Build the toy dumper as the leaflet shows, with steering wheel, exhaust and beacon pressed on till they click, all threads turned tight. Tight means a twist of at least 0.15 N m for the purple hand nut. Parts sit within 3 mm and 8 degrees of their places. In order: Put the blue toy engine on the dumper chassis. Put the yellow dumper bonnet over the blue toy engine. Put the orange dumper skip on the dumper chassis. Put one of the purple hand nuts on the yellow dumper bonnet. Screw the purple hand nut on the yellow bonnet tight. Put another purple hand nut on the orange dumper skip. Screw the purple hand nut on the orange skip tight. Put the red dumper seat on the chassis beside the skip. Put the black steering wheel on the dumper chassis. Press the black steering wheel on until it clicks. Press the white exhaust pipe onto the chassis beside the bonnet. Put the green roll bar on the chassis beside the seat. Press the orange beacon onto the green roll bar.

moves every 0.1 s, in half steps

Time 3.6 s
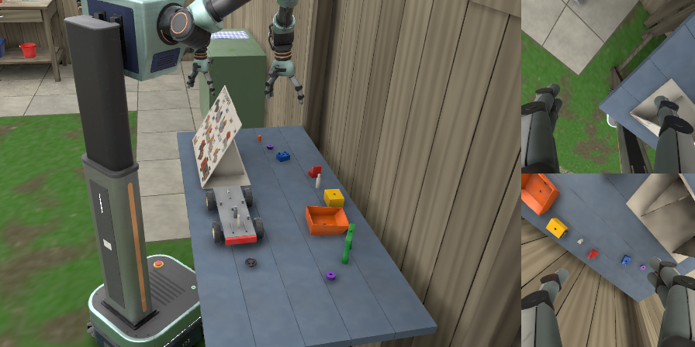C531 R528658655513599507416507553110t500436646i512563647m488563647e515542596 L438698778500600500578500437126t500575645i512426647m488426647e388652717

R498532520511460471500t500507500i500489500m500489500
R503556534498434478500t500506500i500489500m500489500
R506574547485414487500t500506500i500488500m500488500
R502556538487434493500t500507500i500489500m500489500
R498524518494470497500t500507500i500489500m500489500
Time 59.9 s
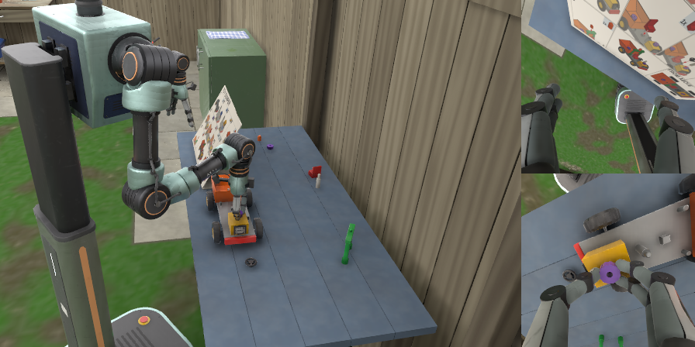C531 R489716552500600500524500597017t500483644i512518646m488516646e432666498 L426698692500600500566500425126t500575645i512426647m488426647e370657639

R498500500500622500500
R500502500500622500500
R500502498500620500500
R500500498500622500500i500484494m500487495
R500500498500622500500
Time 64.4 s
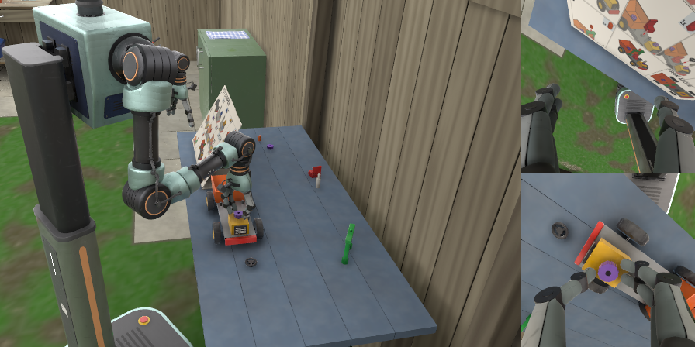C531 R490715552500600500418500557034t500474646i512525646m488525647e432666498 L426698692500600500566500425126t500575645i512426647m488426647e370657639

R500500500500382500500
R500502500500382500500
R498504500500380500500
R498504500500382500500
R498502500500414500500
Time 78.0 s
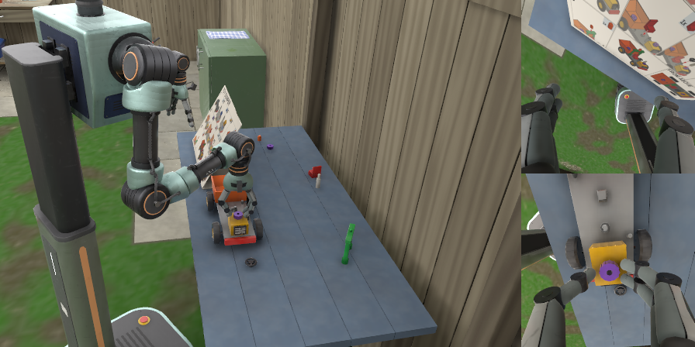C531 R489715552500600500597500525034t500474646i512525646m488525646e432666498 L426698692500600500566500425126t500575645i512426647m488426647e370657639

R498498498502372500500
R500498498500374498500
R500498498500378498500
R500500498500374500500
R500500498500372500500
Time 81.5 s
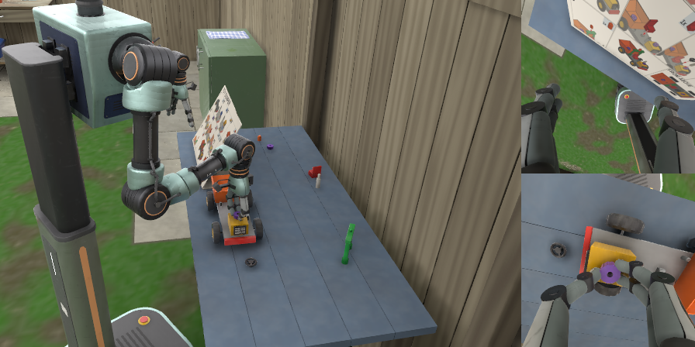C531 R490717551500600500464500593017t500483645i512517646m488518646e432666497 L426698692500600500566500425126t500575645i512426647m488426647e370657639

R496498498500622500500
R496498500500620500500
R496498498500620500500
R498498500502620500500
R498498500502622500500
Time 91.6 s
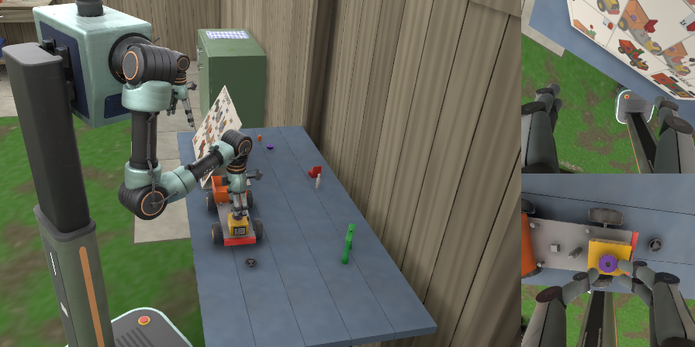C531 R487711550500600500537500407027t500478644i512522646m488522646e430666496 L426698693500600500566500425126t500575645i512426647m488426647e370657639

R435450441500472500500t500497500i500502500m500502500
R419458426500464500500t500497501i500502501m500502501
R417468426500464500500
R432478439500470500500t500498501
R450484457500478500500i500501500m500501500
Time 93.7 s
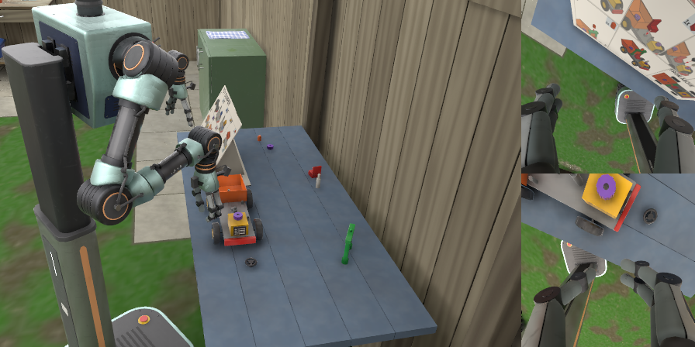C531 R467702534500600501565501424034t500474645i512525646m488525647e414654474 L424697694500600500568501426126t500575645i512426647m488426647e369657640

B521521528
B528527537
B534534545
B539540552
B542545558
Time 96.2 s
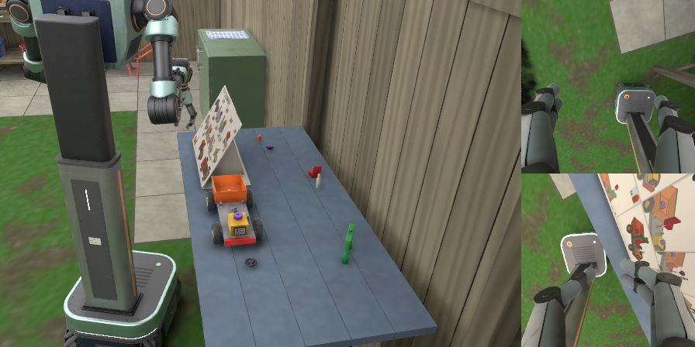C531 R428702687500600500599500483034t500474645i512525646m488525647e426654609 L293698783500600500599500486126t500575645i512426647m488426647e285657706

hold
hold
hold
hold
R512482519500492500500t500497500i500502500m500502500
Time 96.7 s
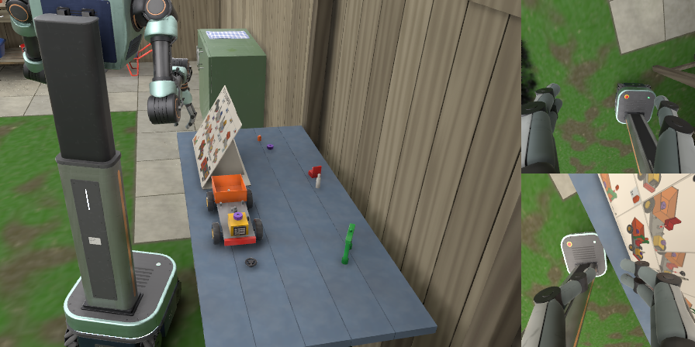C531 R428702688500600500599500483034t500474645i512525646m488525647e426654609 L293698783500600500599500486126t500575645i512426647m488426647e285657706

R526464545500484500500
R543444571506476497500i500502500m500502500
R554432584511470495500
R558426590515466493500
R556424590515466491500
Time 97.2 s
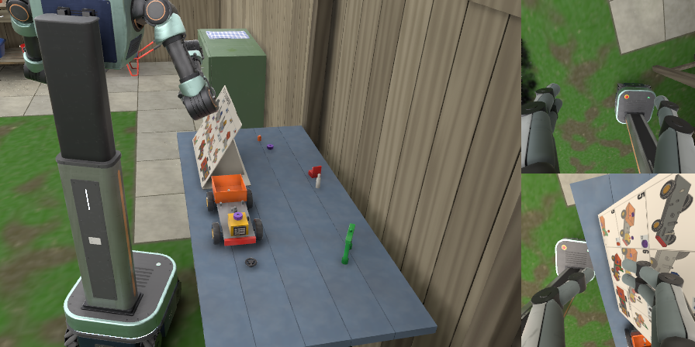C531 R440687708503600508600496507039t500471645i512527646m488527647e454656628 L293698784500600500599500486126t500575645i512426647m488426647e285657706

R554424590517466490500
R554422590517466488500
R554424590515466485500
R555428594516466483500
R557444598514466483500
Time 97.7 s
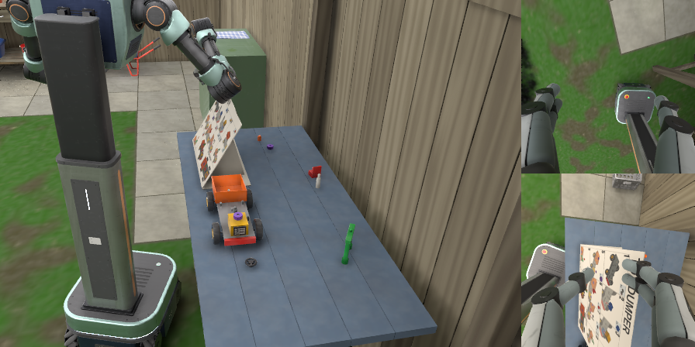C531 R454668732510597523592482535039t500471645i512527646m488527647e473648650 L293698783500600500599500486126t500575645i512426647m488426647e285657706

R562462604510464483500
R566492605499462488500
R573518597489460491500
R585540556481458492500
R596554509476456494500
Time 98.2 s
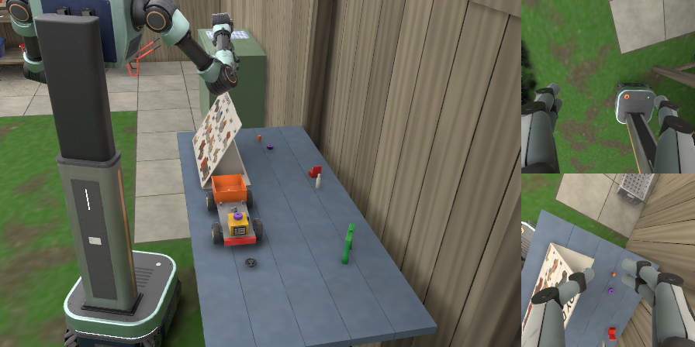C531 R473671754510598519572479566039t500471645i512527646m488527647e469649670 L293698784500600500599500486126t500575645i512426647m488426647e285657706

R596568463478460498500
R586578440480468502500
R581588433482470504500
R572590441483472506500
R570594442485472507500
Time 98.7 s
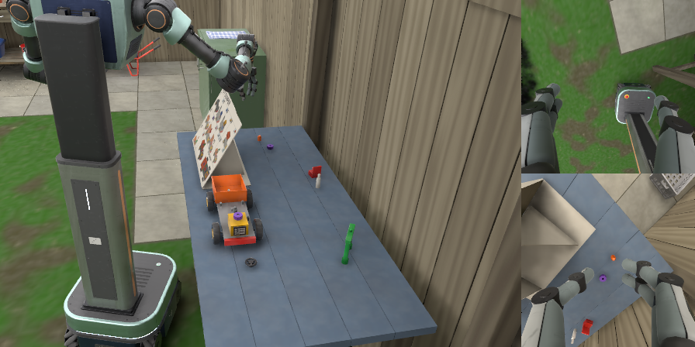C531 R495692739503600504551495586039t500471645i512527646m488527647e480641659 L293698783500600500599500486126t500575645i512426647m488426647e285657706

R570596442487472507500
R570594442493472505500
R570592440498472502500
R570592438500470500500
R568588442500472498500
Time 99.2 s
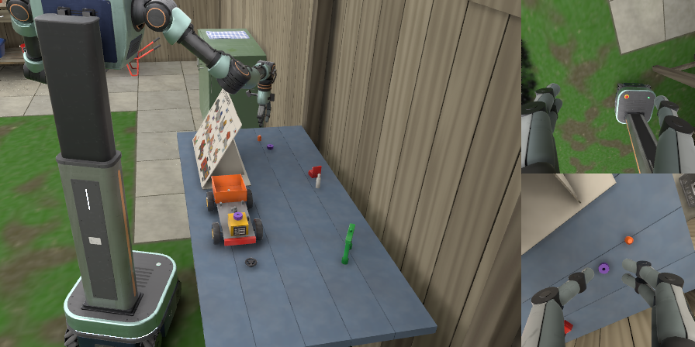C531 R513717725499600500528501596039t500471645i512527646m488527647e481640655 L293698783500600500599500486126t500575645i512426647m488426647e285657706

R555576451500476498500
R540556464500482498500
R522528480
R507508493
hold
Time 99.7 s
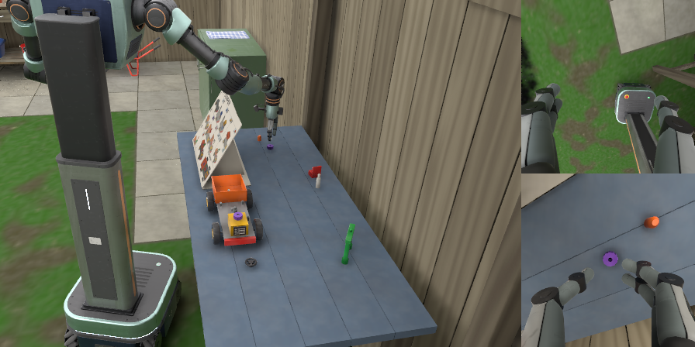C531 R521727719500600500518501598039t500471645i512527646m488527647e479642656 L293698784500600500599500486126t500575645i512426647m488426647e285657706

hold
hold
hold
R496496500
R496494500
hold
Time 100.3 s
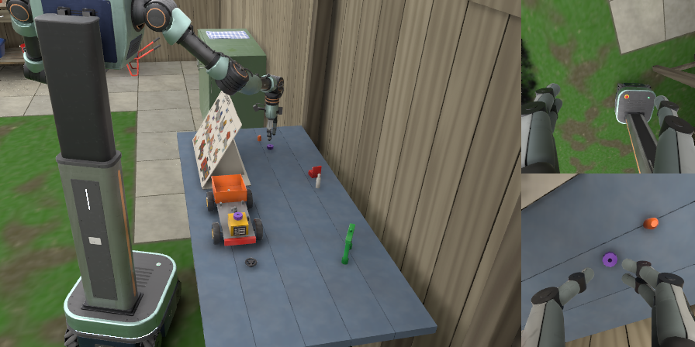C531 R520727719500600500518500598039t500471645i512527646m488527647e479642656 L293698783500600500599500486126t500575645i512426647m488426647e285657706

hold
hold
R500516498502498500500
R500536498
R500552500
R500552500
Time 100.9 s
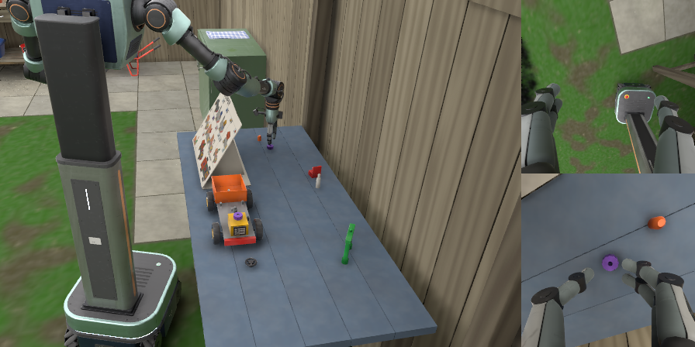C531 R521733719500600500517500599039t500471645i512527646m488527647e477644660 L293698783500600500599500486126t500575645i512426647m488426647e285657706

R498544500
R496532498
R498516498
hold
hold
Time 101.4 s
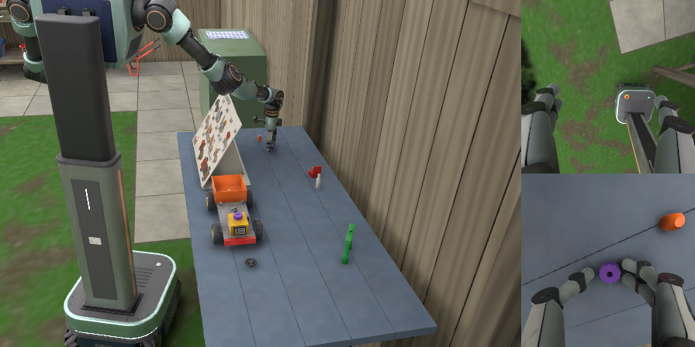C531 R520741719500600500517500599039t500471645i512527646m488527647e474646665 L293698783500600500599500486126t500575645i512426647m488426647e285657706

hold
R498498498
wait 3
Rt500508500i500492500m500492500
Rt500512500i500488500m500488500
Rt500512500i500488500m500488500
R500498498t500503499i500498499m500498499
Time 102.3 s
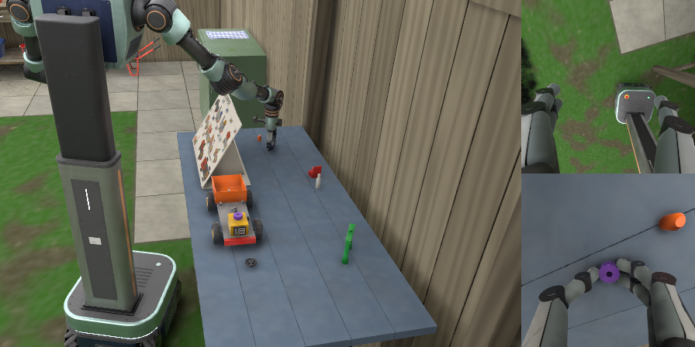C531 R520741719500600500517500599021t500481646i512518647m488518647e473646665 L293698783500600500599500486126t500575645i512426647m488426647e285657706

Rt500509497i500494498m500494498
Rt500516492i500488495m500488495
Rt500520491i500484494m500484494
hold
R502482496500490500500i500484494m500484494
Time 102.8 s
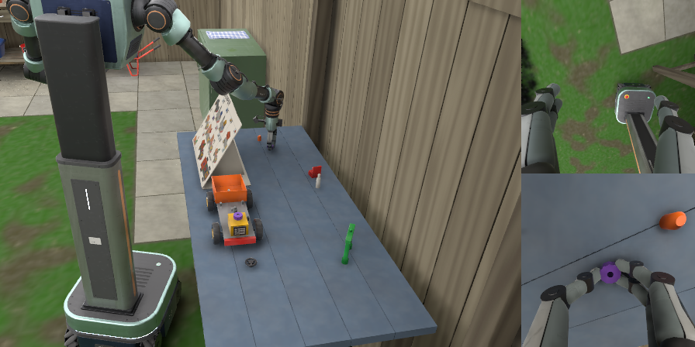C531 R521741719500600500517500599016t500484644i512517646m488516646e474646665 L293698783500600500599500486126t500575645i512426647m488426647e285657706

R513456495500470500500t500518492
R527422493500446500500i500484494m500485495
R537396492500426500500
R543380492500414500500
R545374492500410500500
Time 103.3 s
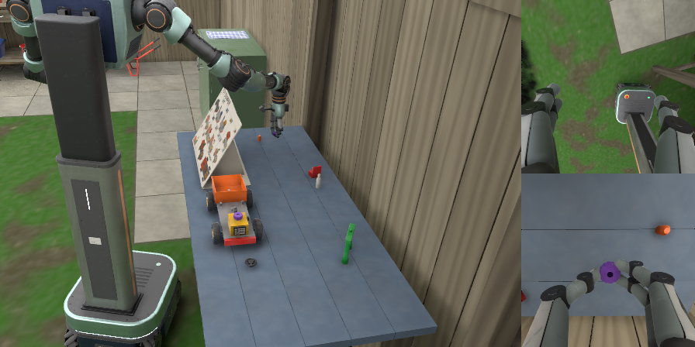C531 R528721718500600500468500595016t500483644i512517646m488516646e483637657 L293698783500600500599500486126t500575645i512426647m488426647e285657706

R539388492500420500500
R533406493500434500500
R518440496500456500500
R508470497500478500500
hold
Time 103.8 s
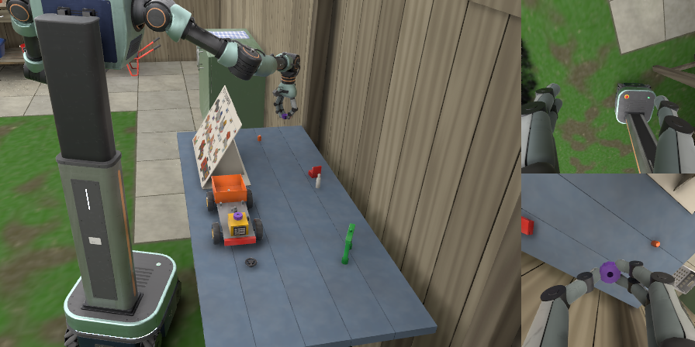C531 R535702717500600500427500568016t500483644i512517646m488516646e490626653 L293698783500600500599500486126t500575645i512426647m488426647e285657706

hold
hold
B498502497
B492507487
B484515471
B475524456
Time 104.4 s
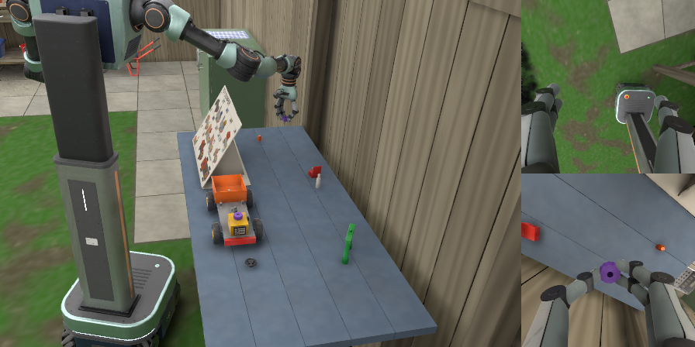C531 R536703709500600500429500571016t500483644i512517646m488516646e488626645 L296698784499600500598500482126t500575645i512426647m488426647e284657706

B468531444
B463537434
B459541426
B459543424
B458543422
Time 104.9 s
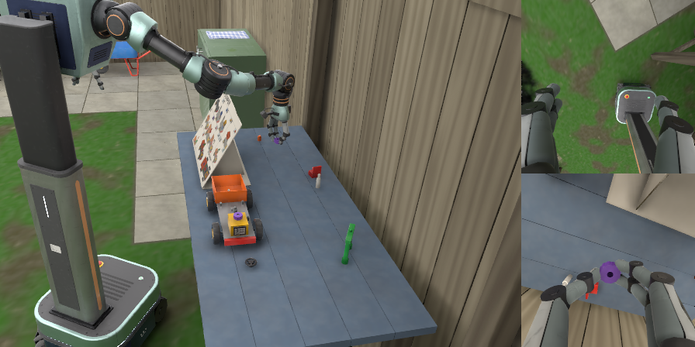C531 R523702650500600500447500585016t500483644i512517646m488516646e462626601 L307698779500600500592500460126t500575645i512426647m488426647e279657707

B460542424
B464537432
B470531444
B475524455
B483516469
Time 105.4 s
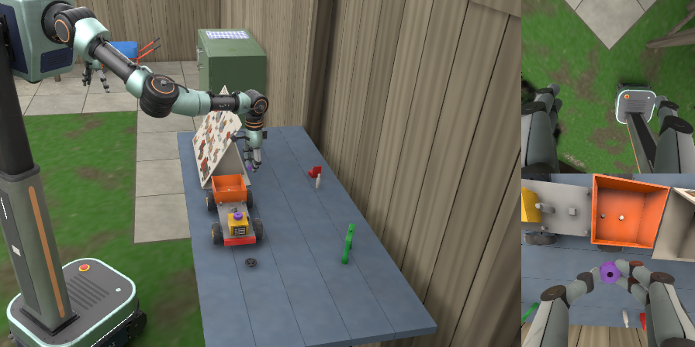C531 R498701599500600500468500595016t500483644i512517646m488516646e429626565 L317698773500600500580500441126t500575645i512426647m488426647e274657710

B492508485
hold
hold
hold
hold
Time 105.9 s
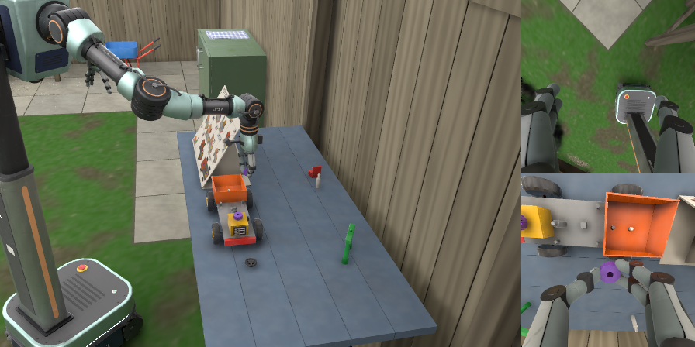C531 R496702595500600500470500596016t500483644i512517646m488516646e425626562 L320698773499600500579500439126t500575645i512426647m488426647e274657710

hold
hold
hold
hold
hold
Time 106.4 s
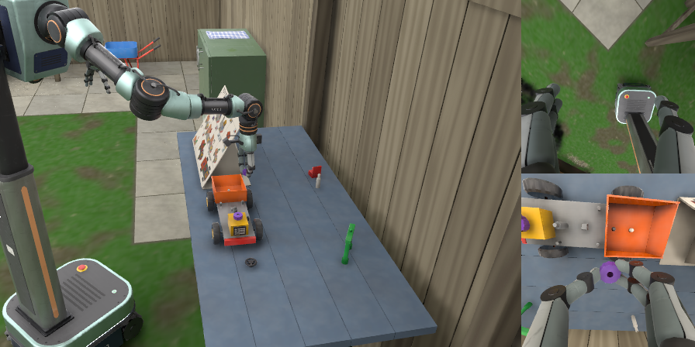C531 R496702594500600500470500596016t500483644i512517646m488516646e425626561 L319698773500600500579500439126t500575645i512426647m488426647e274657710

hold
R488504503500476500500
R477510510500450500500t500517493m500485493
R466518517500422500500
R462524520500402498500
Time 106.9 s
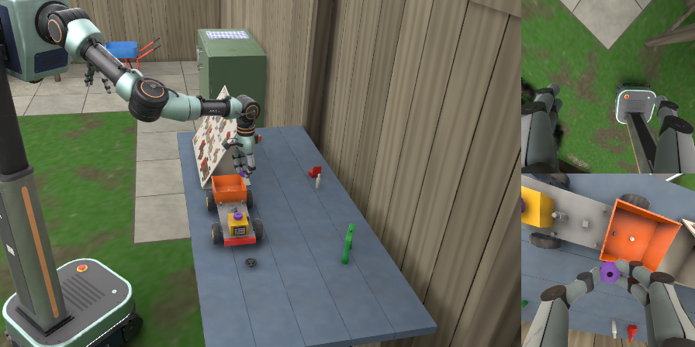C531 R492704596500600500442500582016t500483644i512517646m488516646e424627560 L319698773500600500579500439126t500575645i512426647m488426647e274657710

R460528522500394500500
R459528524500392500500
R459528524500390500500
R460526522500394500500
R466522517500412500500
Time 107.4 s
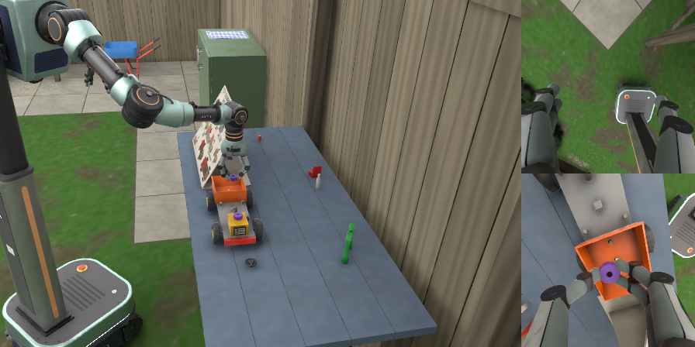C531 R483712602500600500400500502016t500483645i512517646m488515645e419632559 L319698773500600500579500439126t500575645i512426647m488426647e274657710

R473516513500432500500
R485508507500464500500
R492502503
hold
hold
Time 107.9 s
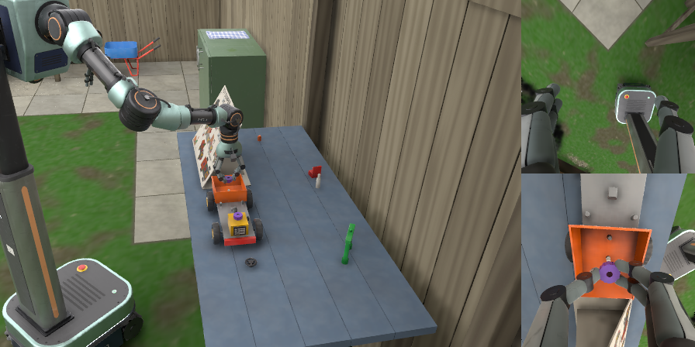C531 R480715604500600500404500471016t500483645i512517646m488515645e418634559 L319698773500600500579500439126t500575645i512426647m488426647e274657710

hold
R498500498500494500500
R498504498500488500500
R498508498500484500500
R498508498500484498500
R496512498500486498500
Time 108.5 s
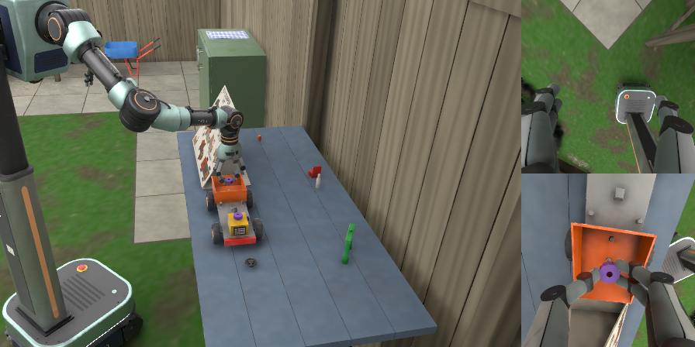C531 R480717604500600500408500462016t500483645i512517646m488515645e417635560 L319698773500600500579500439126t500575645i512426647m488426647e274657710

R496518498502488500500t500519492m500487495
R496526498502492500500
R498530500
R498528500
R498520500
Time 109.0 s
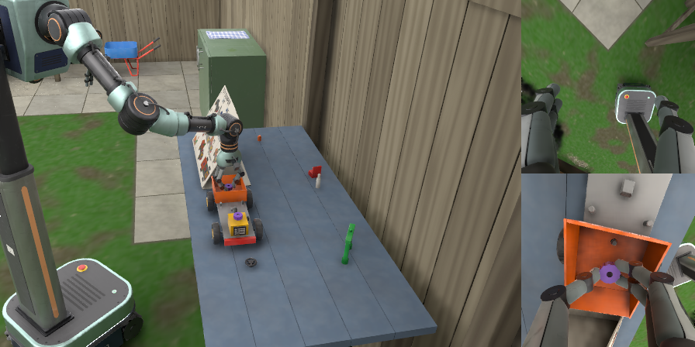C531 R480723604500600501410500456016t500483645i512517646m488516646e416639563 L319698773500600500579500439126t500575645i512426647m488426647e274657710

R496514498
hold
hold
hold
R498502496
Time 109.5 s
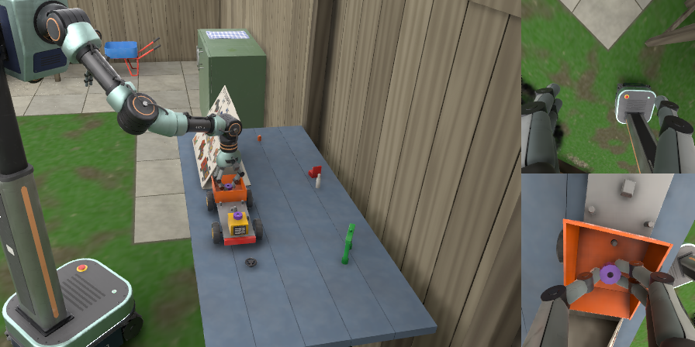C531 R480723604501600501410501456016t500484644i512517646m488516645e415639564 L319698773500600500579500439126t500575645i512426647m488426647e274657710

R498490496
R498482496
R498476498
R496480498
hold
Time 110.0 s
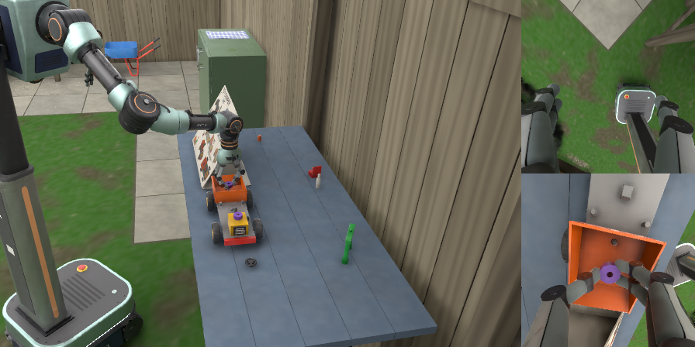C531 R480720603500600501410500456016t500483645i512517646m488516645e416637561 L319698773500600500579500439126t500575645i512426647m488426647e274657710

hold
hold
R500512502498506500500
R500524504498510500500
R497530506
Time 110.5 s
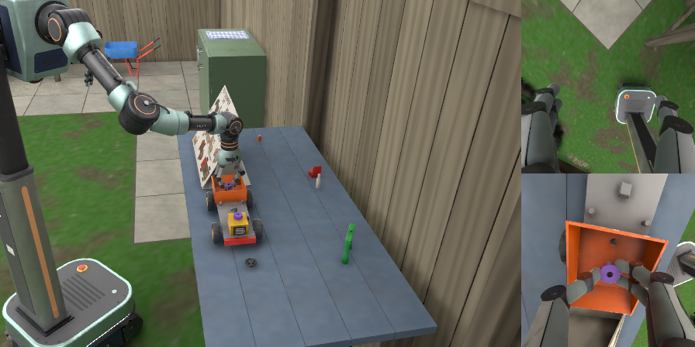C531 R480723604500600500408500460016t500483645i512517646m488516645e416639563 L319698773500600500579500439126t500575645i512426647m488426647e274657710

R498522502500502500500
R496512500
hold
hold
hold
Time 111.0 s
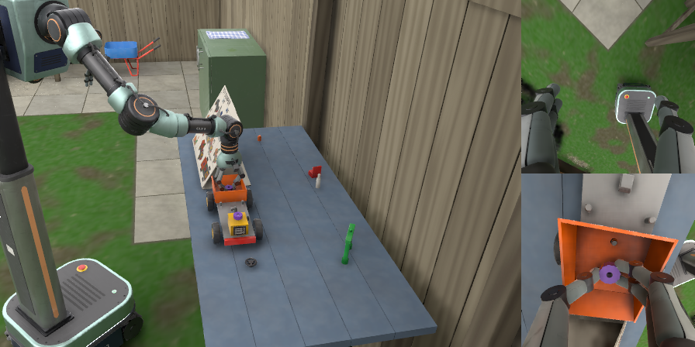C531 R480725604500600500408500460016t500483645i512516646m488516645e415641566 L319698773500600500579500439126t500575645i512426647m488426647e274657710

R498502498500548500500
R498500496500594500500
R498500496500620500500
R498500496500622500500
R498500498500622500500
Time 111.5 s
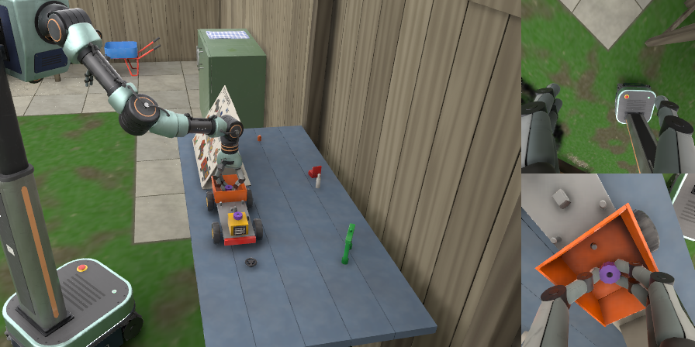C531 R480725604500600500409500541016t500483645i512516646m488516645e415641566 L319698773500600500579500439126t500575645i512426647m488426647e274657710

R496500498500622498500
R496500498500624498500
R496500496500622500500
R496500498500624500500
R496500498500624500500
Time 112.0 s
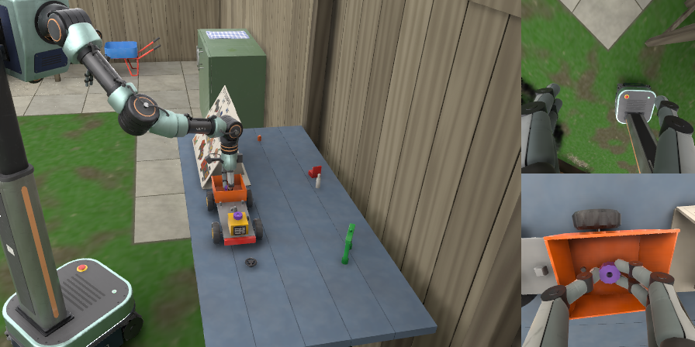C531 R480725604500600500492500600016t500483645i512516646m488516645e415640565 L319698773500600500579500439126t500575645i512426647m488426647e274657710

R496500498500624500500
R498500498500624500500
R498500500500622500500
R498500500500624500500
R498500500500624500500
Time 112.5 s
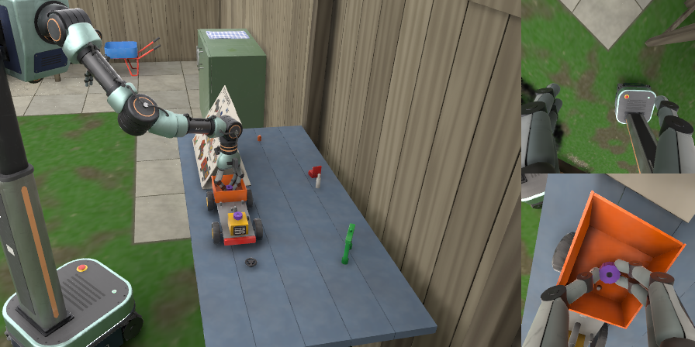C531 R479725604500600500584500554016t500483645i512516646m488516645e415640565 L319698773500600500579500439126t500575645i512426647m488426647e274657710

R498500500498622500500
R498500500498620500500
R498500502500624500500
R500500500500626498500
R500500500500624498500
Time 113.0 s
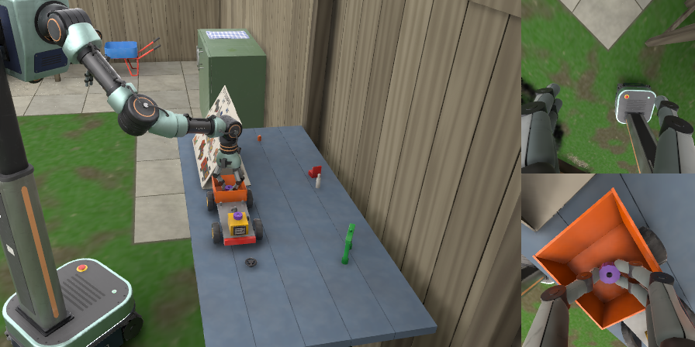C531 R479725604500600499588500453016t500483645i512516646m488516645e415641565 L319698773500600500579500439126t500575645i512426647m488426647e274657710

R500500500500622500500
R498500500500622500500
R498500500500624500500
R498500500500624500500
R498500500500622500500
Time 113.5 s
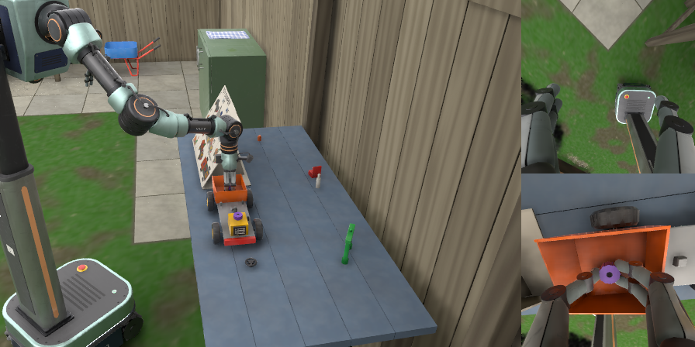C531 R480725604500600499502499400016t500483645i512516646m488516645e415641565 L319698773500600500579500439126t500575645i512426647m488426647e274657710

R498500500500622500500
R498500498500620500500
R498500498500588500500
R498500498500544500500
R496500500
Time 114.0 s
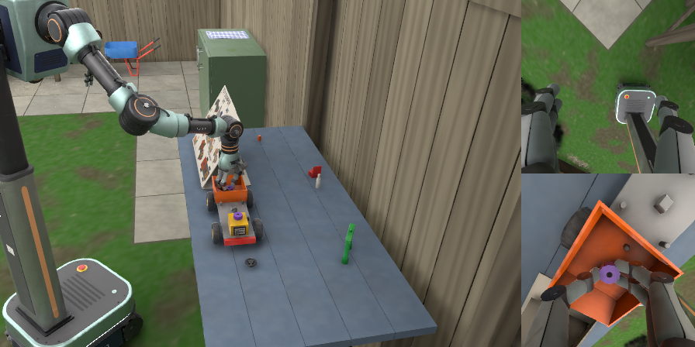C531 R480725604500600499436499423016t500483645i512516646m488516645e415641566 L319698773500600500579500439126t500575645i512426647m488426647e274657710

hold
hold
R496500498500496500500t500517492i500486494m500488496
R496498498500494500500t500508497i500493498m500495499
R498496498500488500500t500499500i500501500m500501500
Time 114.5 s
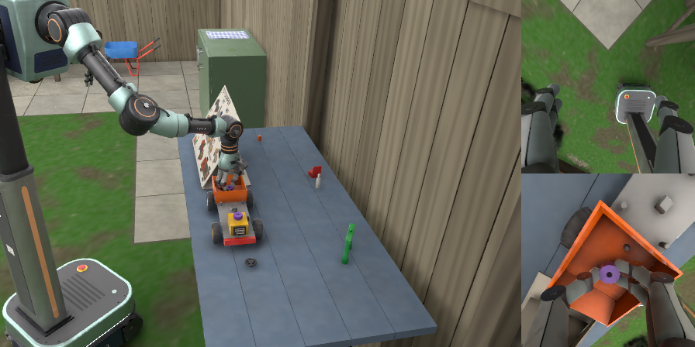C531 R480725604500600499438499422017t500482645i512517646m488516646e415641566 L319698773500600500579500439126t500575645i512426647m488426647e274657710

R498494498502478500500t500498500i500502500m500502500
R498492498502440500500t500498500i500503500m500503500
R498490498500402500500t500497500i500503500m500504500
R498488500500378498500t500494500i500505500m500506500
R496490500500378500500i500505500m500506500
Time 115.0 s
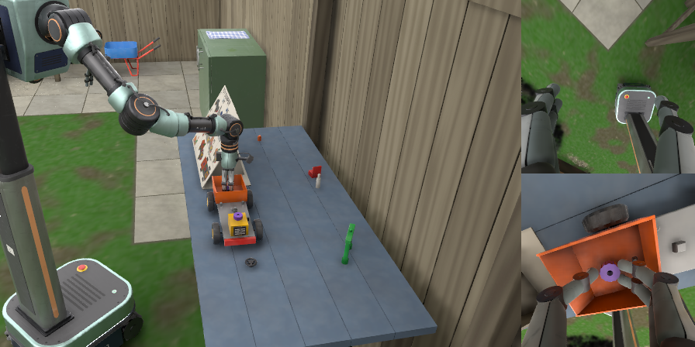C531 R480724604500600500504500400028t500476645i512522646m488522646e415640565 L319698773500600500579500439126t500575645i512426647m488426647e274657710

R496494498500374500500
R498496498500376500500
R498498498500376500500
R496498500500376500500
R496498500500376500500
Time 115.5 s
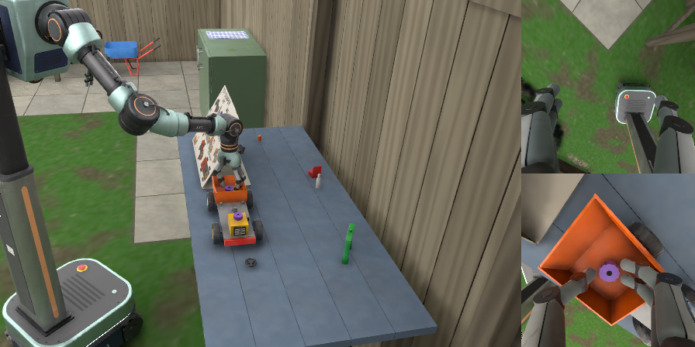C531 R480724604500600499591500458034t500474645i512525646m488525646e415640564 L319698773500600500579500439126t500575645i512426647m488426647e274657710

R496496498500374500500
R498496498500376500500
R498498498500374500500
R498498498500376502500
R498498498500376502500
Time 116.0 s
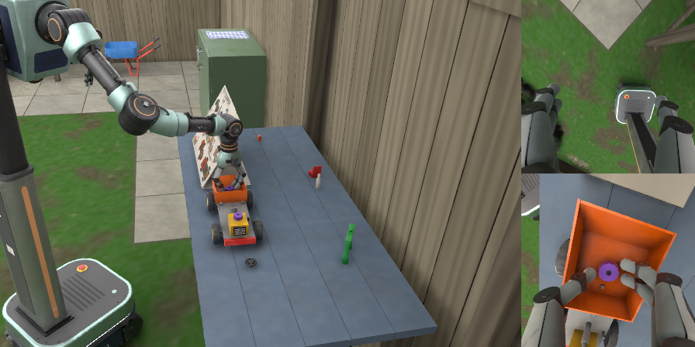C531 R480723603500600499580501560034t500474645i512525646m488525646e415639564 L319698773500600500579500439126t500575645i512426647m488426647e274657710

R498496500502376500500
R498498500502382500500
R498498498500382500500
R498498500500380500500
R500496500500382500500
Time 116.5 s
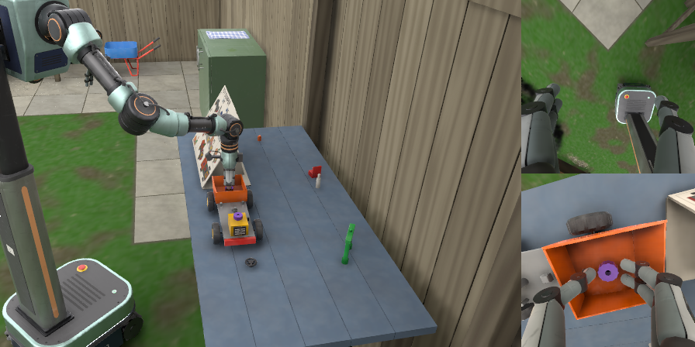C531 R480723604500600500488500599034t500474645i512525646m488525646e416639564 L319698773500600500579500439126t500575645i512426647m488426647e274657710

R500496500500382500500
R498498500500378500500
R498498500500380500500
R498500500500376500500
R498500500500378500500
